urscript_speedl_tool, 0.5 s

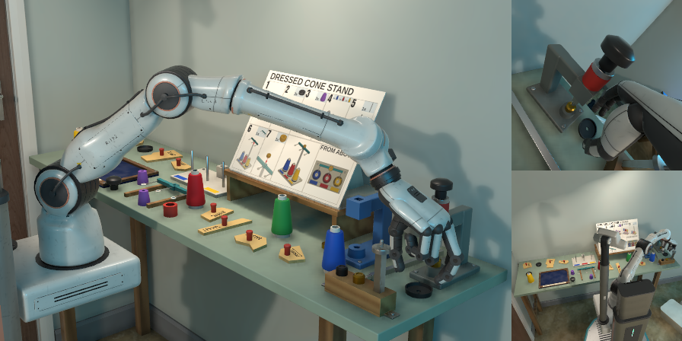R 341 636 1371, -1 100 0, 85 1 -53, 68, tips 21 22 176, 33 111 178, 9 111 178, -14 57 94, -30 56 85. Base. Camera 1490, 0 30 96, 100 0 0

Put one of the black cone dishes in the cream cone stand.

speedl(in_tool([0.000, 0.001, 0.023, 0.00, 0.00, 0.00]), a=5)
rq_move(129)
set_thumb([0.000, 0.000, 0.000])
set_index([0.000, 0.000, 0.000])
set_middle([0.000, 0.000, 0.000])
set_ring([0.000, 0.000, 0.000])
set_little([0.000, 0.000, 0.000])
set_base([0.000, 0.000, 0.000])
